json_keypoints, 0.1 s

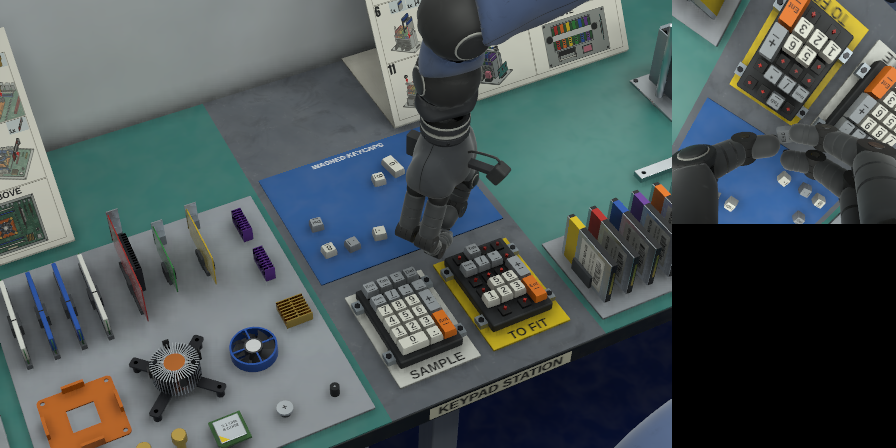R 699 33 902, 0 0 -100, -62 78 0, 4, tips 0 -16 159, 15 14 160, -15 7 158. Camera -237 438 1964, 67 -19 -72, -31 -95 -3
{"arm": {"points": [698.3, 33.0, 1021.7, 706.4, 23.5, 901.8, 691.3, 42.5, 901.7], "thumb": [0.0, -15.9, 159.1], "index": [15.2, 14.4, 160.3], "middle": [-15.2, 7.2, 158.3]}}

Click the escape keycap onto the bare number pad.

{"arm": {"points": [686.3, 30.1, 1020.3, 694.6, 24.8, 900.3, 677.1, 34.4, 900.3], "thumb": [0.0, -12.5, 157.1], "index": [15.2, 10.0, 158.6], "middle": [-15.2, 7.7, 158.9]}}
